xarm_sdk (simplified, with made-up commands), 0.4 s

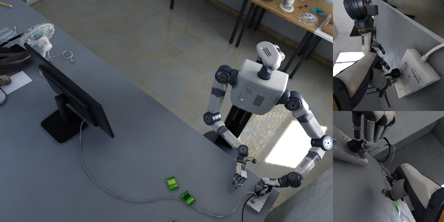R 550 113 71, 66 -14 -73, 71 44 56, 17, tips 15 24 125, 15 69 125, 6 43 75, -10 40 67, -22 39 60. L 526 262 70, 66 -21 -72, 24 97 -6, 19, tips 15 -23 124, 15 -70 125, 7 -43 74, -10 -40 66, -22 -39 59. Base. Camera 1383 -166 1688, -57 -17 -80, -41 91 10
right.set_servo_cartesian([550.0, 112.9, 71.1, 142.8, 23.1, 105.1])
right.set_gripper_position(151)
right.move_thumb(15.1, 24.1, 124.7)
right.move_index(15.1, 68.9, 125.2)
right.move_middle(6.4, 43.5, 74.7)
right.move_ring(-9.8, 40.0, 66.6)
right.move_little(-21.6, 39.1, 60.0)
left.set_servo_cartesian([526.2, 262.2, 70.2, -175.3, 43.9, 169.4])
left.set_gripper_position(166)
left.move_thumb(14.6, -22.8, 124.2)
left.move_index(14.9, -70.0, 125.5)
left.move_middle(6.6, -43.2, 73.7)
left.move_ring(-9.7, -40.2, 65.7)
left.move_little(-21.5, -38.9, 59.4)
base.move(0.0, 0.0, 0.0)

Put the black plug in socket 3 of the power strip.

right.set_servo_cartesian([550.4, 112.8, 70.8, 142.9, 23.1, 105.2])
right.set_gripper_position(149)
right.move_thumb(14.8, 24.4, 124.5)
right.move_index(14.7, 68.8, 125.3)
right.move_middle(6.0, 42.8, 74.4)
right.move_ring(-9.9, 40.0, 66.6)
right.move_little(-21.4, 39.1, 60.1)
left.set_servo_cartesian([529.1, 262.5, 71.4, -177.5, 23.1, 169.0])
left.set_gripper_position(71)
left.move_thumb(15.0, -30.0, 124.7)
left.move_index(15.2, -62.0, 125.6)
left.move_middle(6.6, -43.2, 74.7)
left.move_ring(-9.7, -40.2, 66.6)
left.move_little(-21.3, -39.0, 59.5)
